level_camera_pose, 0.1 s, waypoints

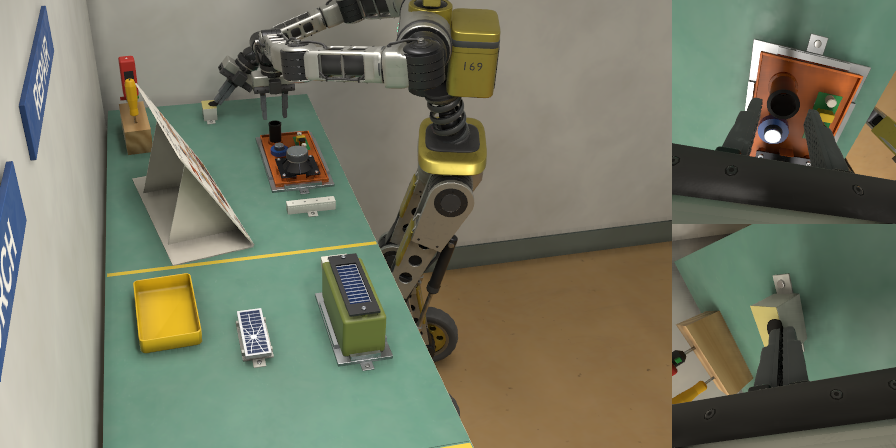R -339 1037 2277, -62 77 -15, 75 64 17, 2. L -161 990 2080, 1 100 0, 98 -1 21, 44. Base. Camera 1090, 0 54 84, 100 -1 0
R415759819438577485575564517002 L460747770501600500598499521044 B500500500

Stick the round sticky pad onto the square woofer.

R415759819447584487581555519000 L460747770500600500598500522044
